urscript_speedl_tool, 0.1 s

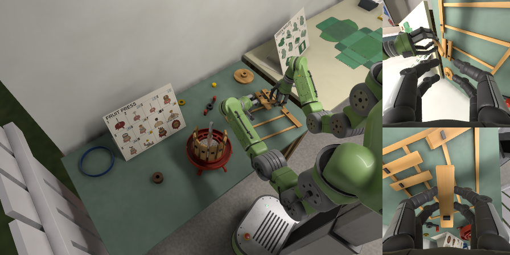R 475 1122 937, -20 97 -12, 12 -10 -99, 25, tips 19 -21 146, 18 20 147, -18 20 146, -18 -20 146. L 306 1033 842, 56 61 56, -59 77 -25, 26, tips 19 21 147, 18 -21 147, -18 -21 147, -18 21 147. Base. Camera 1220, 0 83 56, 100 0 0

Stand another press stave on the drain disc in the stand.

speedl(in_tool([-0.076, -0.101, -0.086, -0.04, -0.26, -1.41]), a=5) # right
rq_move(235) # right
set_thumb([0.000, 0.000, 0.000]) # right
set_index([0.000, 0.000, 0.000]) # right
set_middle([0.000, 0.000, 0.000]) # right
set_ring([0.000, 0.000, 0.000]) # right
speedl(in_tool([-0.052, -0.071, 0.142, 0.77, -0.11, -0.45]), a=5) # left
rq_move(203) # left
set_thumb([0.000, 0.000, 0.000]) # left
set_index([0.000, 0.000, 0.000]) # left
set_middle([0.000, 0.000, 0.000]) # left
set_ring([0.000, 0.000, 0.000]) # left
set_base([0.000, 0.000, 0.00])
